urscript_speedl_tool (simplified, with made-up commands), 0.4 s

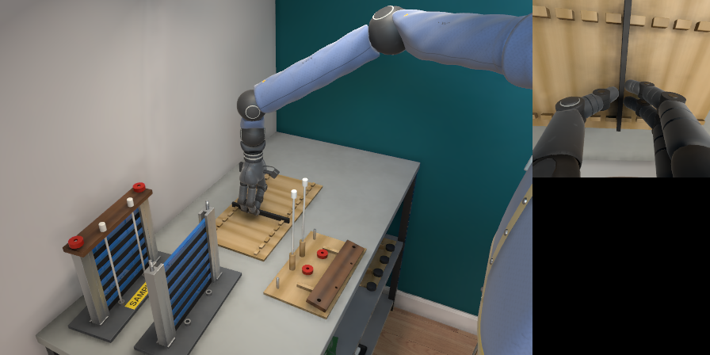R -56 873 1259, -1 100 -2, -47 -2 -88, 8, tips 0 -16 176, 15 15 177, -15 15 177. Base. Camera 907, -1 52 86, 100 2 0

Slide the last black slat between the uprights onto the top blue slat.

speedl(in_tool([0.000, 0.001, 0.003, 0.00, 0.00, 0.00]), a=5)
rq_move(242)
set_thumb([0.000, 0.012, -0.001])
set_index([0.000, -0.011, 0.000])
set_middle([0.000, -0.010, 0.001])
set_base([0.000, 0.000, 0.000])
